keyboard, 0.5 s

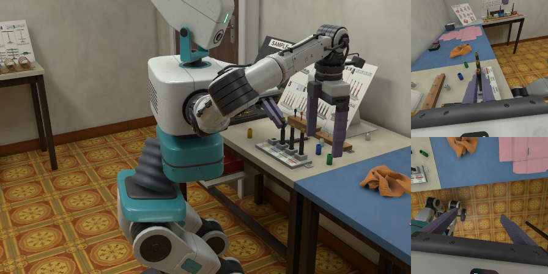R 288 475 1092, 0 100 0, 25 0 -97, 128. L 259 613 1574, 41 50 -76, -88 0 -47, 12. Base. Camera 718, -1 39 92, 100 2 0

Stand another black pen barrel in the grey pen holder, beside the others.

L> f9 w1 x12
